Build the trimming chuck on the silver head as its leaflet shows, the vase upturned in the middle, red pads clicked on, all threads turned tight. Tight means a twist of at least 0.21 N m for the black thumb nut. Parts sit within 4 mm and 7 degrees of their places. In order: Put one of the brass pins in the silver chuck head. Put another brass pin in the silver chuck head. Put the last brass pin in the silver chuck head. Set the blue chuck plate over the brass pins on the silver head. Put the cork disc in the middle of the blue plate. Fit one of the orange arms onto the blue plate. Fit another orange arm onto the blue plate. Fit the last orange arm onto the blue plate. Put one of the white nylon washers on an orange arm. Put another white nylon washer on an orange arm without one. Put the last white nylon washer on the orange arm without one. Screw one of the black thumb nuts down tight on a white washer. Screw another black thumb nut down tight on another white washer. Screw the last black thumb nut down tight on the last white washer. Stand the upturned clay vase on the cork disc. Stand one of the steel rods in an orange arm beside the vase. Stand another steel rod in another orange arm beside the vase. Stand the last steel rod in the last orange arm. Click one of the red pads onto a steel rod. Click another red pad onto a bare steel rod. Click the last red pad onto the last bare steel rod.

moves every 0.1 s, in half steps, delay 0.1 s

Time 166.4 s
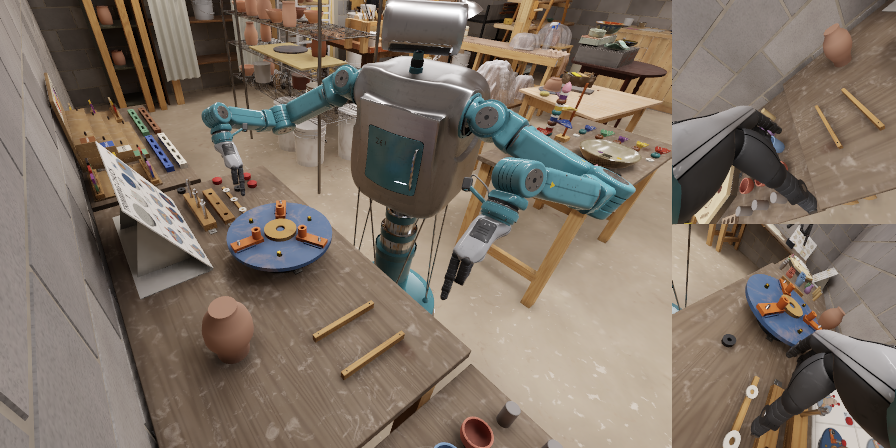C538 R420649492500600500545500411071t515488623i516605624m506544574e449621565 L561625368500600500565500576072t515512623i516394624m506456574e644597408

hold
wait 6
R500502500t500503501i499491502
R500506500t500508501i499485501
R500512500t500511501i500484496
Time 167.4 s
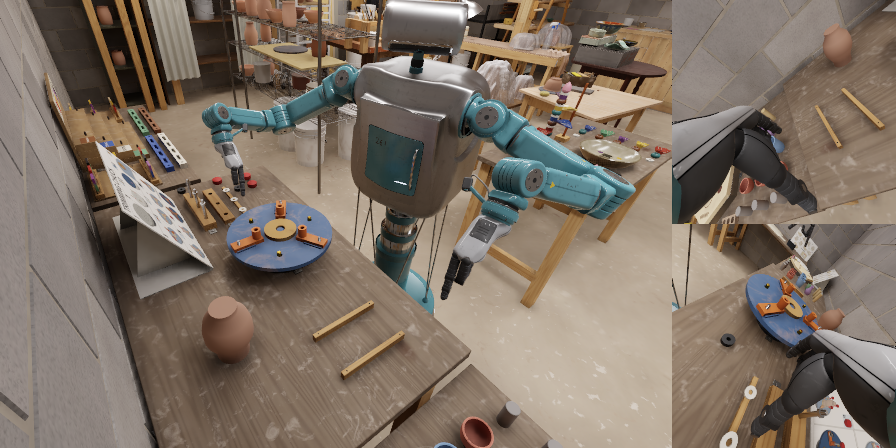C538 R420650492500600500545500411067t515489624i515600625m506544574e449622565 L562625368500600500565500576072t515512623i516394624m506456574e644597408

R500516500t500512500i500488491
R500520500t500510497i501489485
R502522499t500510491i501489487
R502522499t500512483i501490492
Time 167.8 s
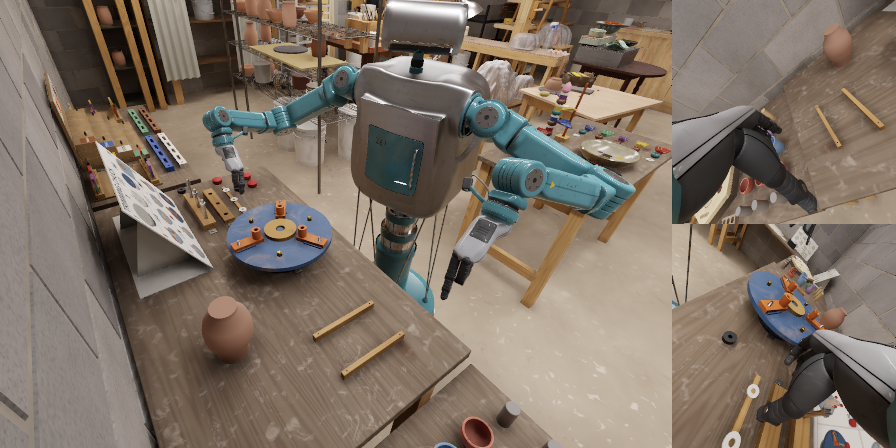C538 R420653492500600500545500411042t516505623i516580613m506544574e450623565 L561625368500600500565500576072t515512623i516394624m506456574e644597408

R500524500t500510485i500497497
R500524503t500511490i500497499
R500524500t500501502i501496499
R500522500t500500499i500498500
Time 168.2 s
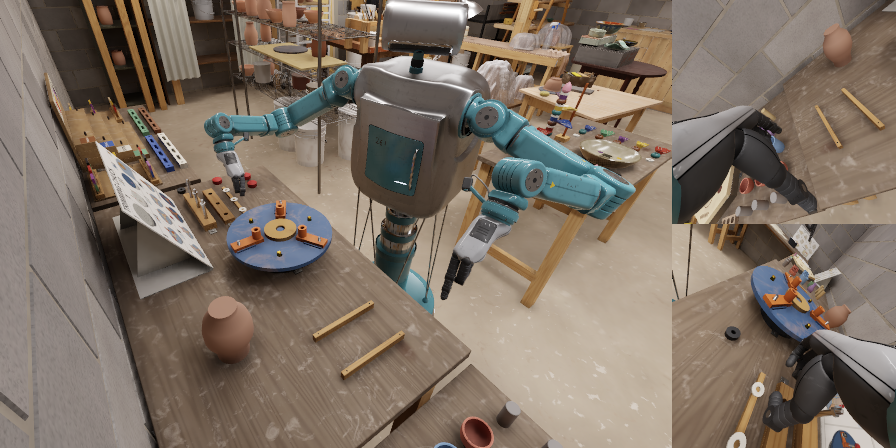C538 R420658492500600500545500411025t516518607i516573608m506544574e451625565 L561625368500600500565500576072t515512623i516394624m506456574e644597408

R500522500t501503499
R500522500t500506496i500497499m500500499
R500518500t500499499i500501500m500499500
R500512500t500501500i500501500
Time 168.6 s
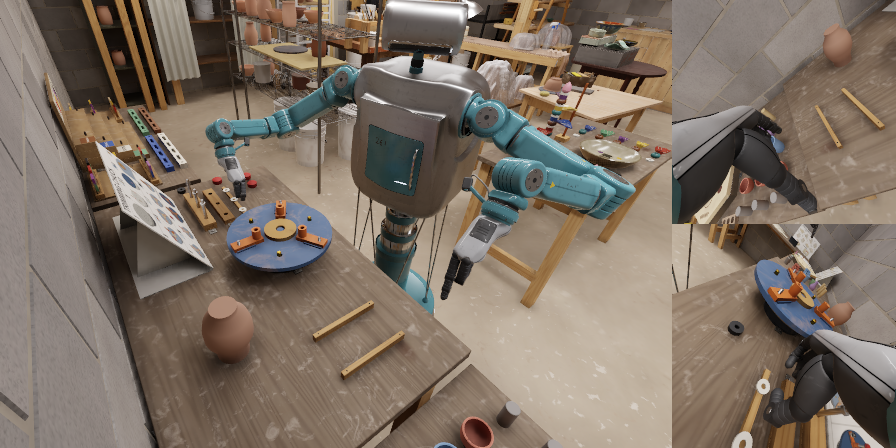C538 R420663492500600500545500411021t516521606i517570607m506544574e452626565 L561625368500600500565500576072t515512623i516394624m506456574e644597408

R500508500
R500504500502500499500
hold
hold
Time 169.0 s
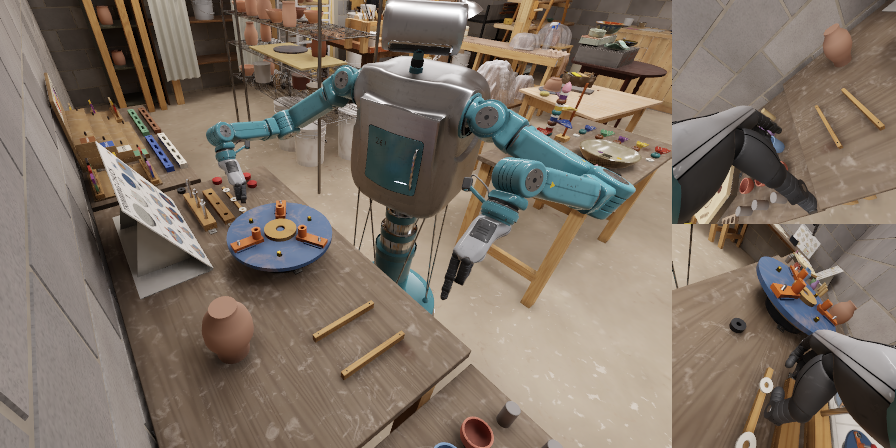C538 R420664492500600500545500411021t516522607i517572607m506543574e452626564 L561625368500600500565500576072t515512623i516394624m506456574e644597408

hold
hold
R502512499
R503524498498502501500
R505538496
